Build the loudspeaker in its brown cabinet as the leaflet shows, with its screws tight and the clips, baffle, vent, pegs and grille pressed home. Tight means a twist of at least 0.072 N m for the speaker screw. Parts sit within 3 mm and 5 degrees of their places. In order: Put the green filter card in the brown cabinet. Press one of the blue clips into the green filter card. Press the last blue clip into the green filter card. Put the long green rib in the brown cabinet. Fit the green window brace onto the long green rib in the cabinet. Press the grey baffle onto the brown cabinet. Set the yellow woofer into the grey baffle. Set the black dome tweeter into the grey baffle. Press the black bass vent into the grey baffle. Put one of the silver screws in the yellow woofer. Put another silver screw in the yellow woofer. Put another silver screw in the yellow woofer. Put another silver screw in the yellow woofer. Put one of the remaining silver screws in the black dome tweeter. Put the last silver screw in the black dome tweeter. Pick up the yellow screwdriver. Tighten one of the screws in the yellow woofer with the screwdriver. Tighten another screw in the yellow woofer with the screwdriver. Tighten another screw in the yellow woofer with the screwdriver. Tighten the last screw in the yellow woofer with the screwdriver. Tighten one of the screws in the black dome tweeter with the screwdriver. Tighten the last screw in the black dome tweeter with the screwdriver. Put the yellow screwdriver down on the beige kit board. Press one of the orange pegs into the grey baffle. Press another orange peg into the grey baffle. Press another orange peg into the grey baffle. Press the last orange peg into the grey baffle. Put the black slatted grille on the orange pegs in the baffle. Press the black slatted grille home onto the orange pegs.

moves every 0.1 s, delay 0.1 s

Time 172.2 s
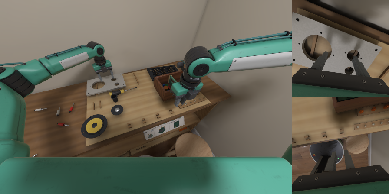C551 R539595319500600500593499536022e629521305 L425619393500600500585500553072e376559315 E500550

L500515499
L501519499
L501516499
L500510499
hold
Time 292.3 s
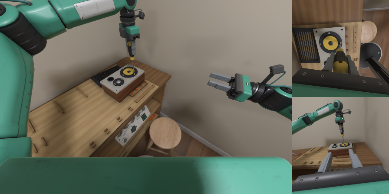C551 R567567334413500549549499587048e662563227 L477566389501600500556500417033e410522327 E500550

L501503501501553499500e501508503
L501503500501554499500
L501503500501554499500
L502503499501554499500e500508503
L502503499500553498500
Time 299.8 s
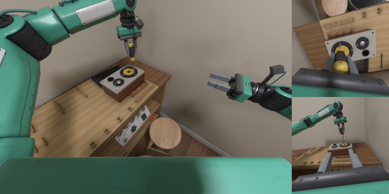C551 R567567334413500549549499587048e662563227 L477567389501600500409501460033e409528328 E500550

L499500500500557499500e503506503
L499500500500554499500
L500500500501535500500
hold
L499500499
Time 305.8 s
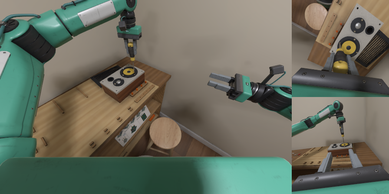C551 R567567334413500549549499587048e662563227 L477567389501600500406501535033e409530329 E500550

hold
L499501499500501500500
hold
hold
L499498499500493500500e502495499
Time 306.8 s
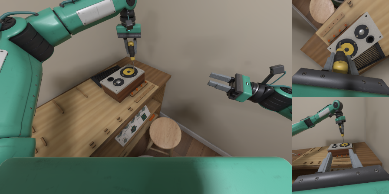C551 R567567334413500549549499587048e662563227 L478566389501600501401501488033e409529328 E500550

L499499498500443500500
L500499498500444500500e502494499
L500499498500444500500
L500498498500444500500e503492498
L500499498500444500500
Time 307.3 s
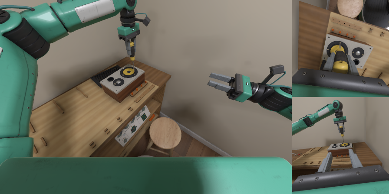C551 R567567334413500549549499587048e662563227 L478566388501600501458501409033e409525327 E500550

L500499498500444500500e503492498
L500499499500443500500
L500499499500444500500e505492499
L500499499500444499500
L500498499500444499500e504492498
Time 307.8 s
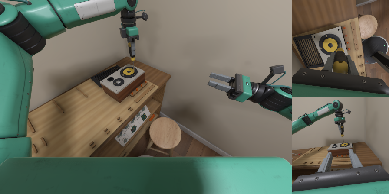C551 R567567334413500549549499587048e662563227 L478567388501600501555500417033e410521326 E500550

L499499499499444500500
L500499500499444500500e506491498
L500499500500444500500
L499499500500443500500
L499500500500443500500e506492498
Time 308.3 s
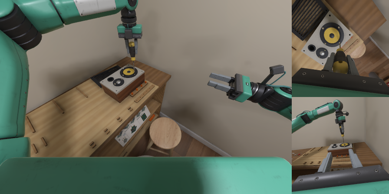C551 R567567334413500549549499587048e662563227 L479567389501600500600499503033e411517325 E500550

L498500501500444500500
L498500500500444500500e506490497
L498501499500444500500
L499501499500444500500
L499502499500451500500e506492497
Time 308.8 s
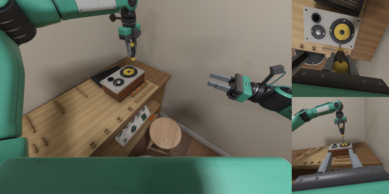C551 R567567334413500549549499587048e662563227 L478567389501600500550499587033e413512323 E500550

L499502499500490500500
L500501499500531500500
L500501499500553499500e496513506
L499501498500558499500
L499501498500559499500e495512504
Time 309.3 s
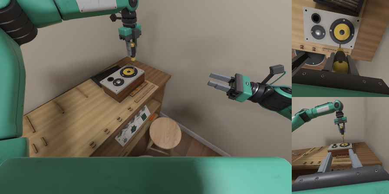C551 R567567334413500549549499587048e662563227 L478567389501600500567499574033e413512323 E500550

L499501498500559499500
L499501498500559499500e497512504
L499501498500559499500
L499501498500559499500e497512504
L498501498500559499500
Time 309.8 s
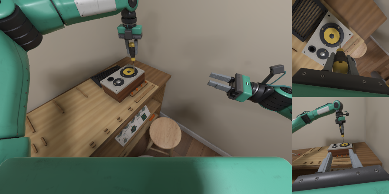C551 R567567334413500549549499587048e662563227 L479567389501600500598499479033e411517325 E500550

L498501498500559499500e497510503
L498501498500559499500
L498501498500559499500
L498501499500559499500e498510503
L498501499500559499500
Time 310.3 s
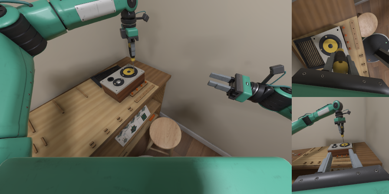C551 R567567334413500549549499587048e662563227 L478567388501600501541500409033e409522327 E500550

L498501499500559499500
L498501499500559499500e499510503
L497501500500559499500
L498501500500559499500e500508502
L498501500500559499500
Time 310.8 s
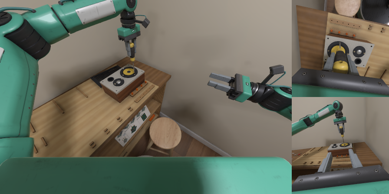C551 R567567334413500549549499587048e662563227 L478567389501600501433501425033e409526328 E500550

L499501500500558499500
L499501500500559499500e502506503
L499501500500559499500
L499501500501555499500
L499501500500535499500
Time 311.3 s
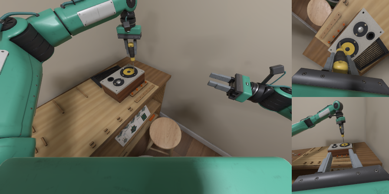C551 R567567334413500549549499587048e662563227 L477567389501600500402501520033e409529329 E500550

L499501500500514499500
hold
hold
L499498499500494500500
L499496499500484500500e502495499
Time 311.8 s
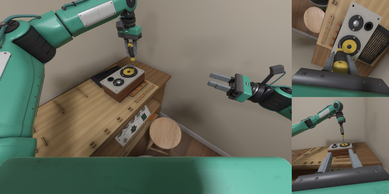C551 R567567334413500549549499587048e662563227 L478567389501600500408501539033e409531329 E500550

L498495498500468500500e500494498
L498496497501453500500e499494498
L498498497500446500500e500495498
L499499498500444500500
L499499498500444500500e502494499
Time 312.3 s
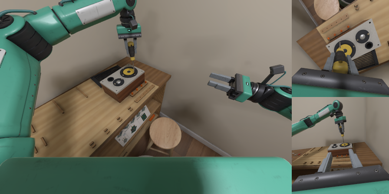C551 R567567334413500549549499587048e662563227 L477566389501600500405501468033e409528328 E500550

L500499498500444500500
L500498498500444500500
L500499498500444500500e503494499
L500499498500443500500
L500499498500444500500e503492498
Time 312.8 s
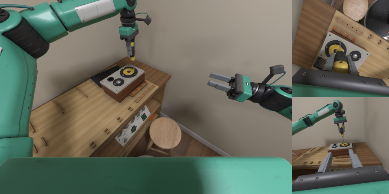C551 R567567334413500549549499587048e662563226 L478567388501600501477501403033e409525327 E500550

L500499499500444500500
L500498499500444500500e504492498
L500499499500444499500
L500499500500444499500e504491498
L500499499499444500500
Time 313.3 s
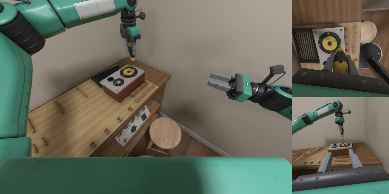C551 R567567334413500549549499587048e662563227 L478567388501600501571500429033e410521326 E500550

L500499500500443500500
L499499500500443500500e505492498
L499499500500444500500
L499500500500444500500e506490497
L499501500500444500500
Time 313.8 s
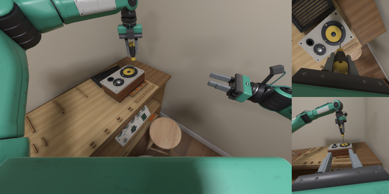C551 R567567334413500549549499587048e662563227 L479567389501600500597499523033e412516325 E500550

L498500500500444500500e505491497
L498501500500444500500
L498501500500444500500e506491497
L498502499500451500500
L499502499501489500500
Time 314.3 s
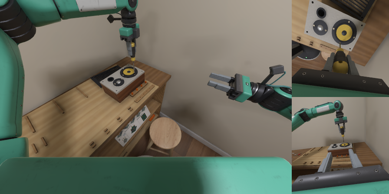C551 R567567334413500549549499587048e662563227 L478567390501600500532500595033e414511323 E500550

L500501498501531500500e499508504
L500501499500554499500
L499501499500559499500e497512505
L499501498500559499500
L500501497501559499500
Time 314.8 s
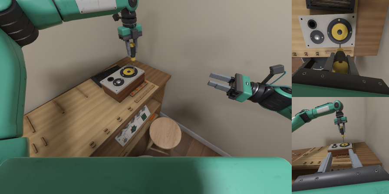C551 R567567334413500549549499587048e662563227 L479567389501600500575499567033e413513324 E500550

L499501498501559499500e497512505
L499501498500559499500
L499501498500559499500e497511504
L499501498500559499500
L498501498500559499500e497511504
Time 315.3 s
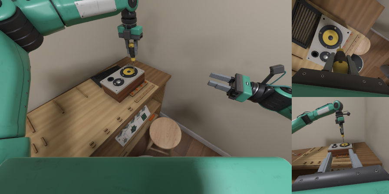C551 R567567334413500549549499587048e662563227 L479567389501600501595499469033e411518325 E500550

L498501498500559499500
L498501498500559499500e498510503
L498501499500559499500
L498501499500559499500
L498501499500559499500e499510503
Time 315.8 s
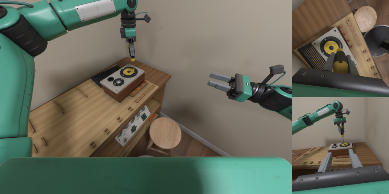C551 R567567334413500549549499587048e662563227 L478567388501600501522500402033e409523327 E500550

L498501499500559499500
L498501500500559499500e500509503
L498501500500559499500
L498501500500559499500e501508503
L498501500501559499500
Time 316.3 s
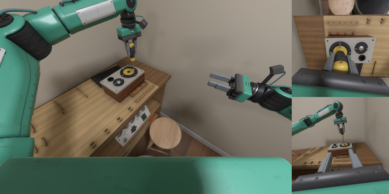C551 R567567334413500549549499587048e662563227 L478568389501600500420501440033e409527328 E500550

L499501500500559499500e501507502
L499501500500559499500
L499501500500556499500
L499501500501536499500
L499501499500515500500
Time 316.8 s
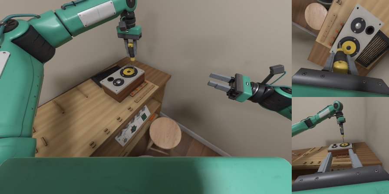C551 R567567334413500549549499587048e662563227 L477568389501600500406501534033e409530329 E500550

hold
hold
L499498499500494499500e500497499
L498496499500485499500
L498495498500468500500
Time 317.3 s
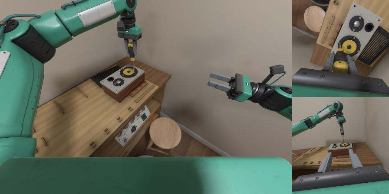C551 R567567334413500549549499587048e662563227 L477567389501600500406501533033e409530329 E500550

L499497498500453500500e501495499
L499498497500446500500
L499498497500444500500
L499499498500444500500e501494498
L499499498500444500500
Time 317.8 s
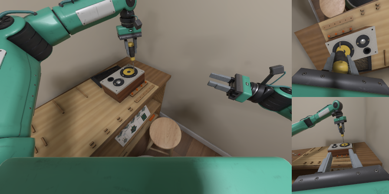C551 R567567334413500549549499587048e662563227 L478567389502600500409502459033e408528328 E500550

L499499498500444500500e503493499
L499499498499443500500
L500499498499444500500e504493499
L501499499500444500500
L501498499500444500500e504492498
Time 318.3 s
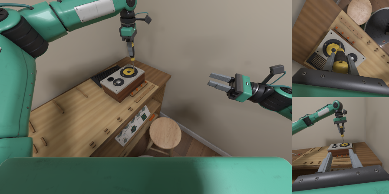C551 R567567334413500549549499587048e662563226 L478567388501600500497500400033e409524327 E500550

L500499499500444500500
L500499499500444500500e504492498
L500499499500444500500
L500498499500444500500e505491498
L500499500500444500500
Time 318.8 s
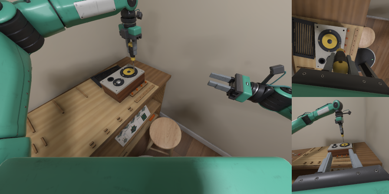C551 R567567334413500549549499587048e662563227 L478567388501600501578499437033e410520326 E500550

L499499500500443500500e505492498
L499500500500443500500
L499500500500444499500e505490497
L499500500500444499500
L498500500500444500500
